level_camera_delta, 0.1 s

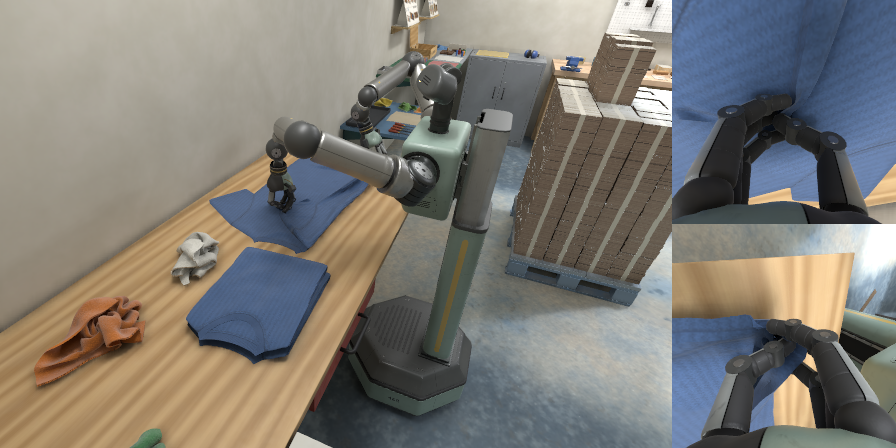R 210 703 1529, 41 90 -16, 82 -44 -37, 0, tips 0 4 138, 23 -9 140, 0 18 149, -23 -9 140. L -179 755 1231, 2 100 0, -82 1 -57, 0, tips 0 -3 136, 23 -1 141, 0 -14 145, -23 -1 141. Base. Camera 1635, 2 55 83, 100 -3 0

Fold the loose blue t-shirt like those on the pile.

R500500500t500514490i500500500m500471488r500499499 L502501501501500499500t500489495i500504499m500517494r500503499 B500500500
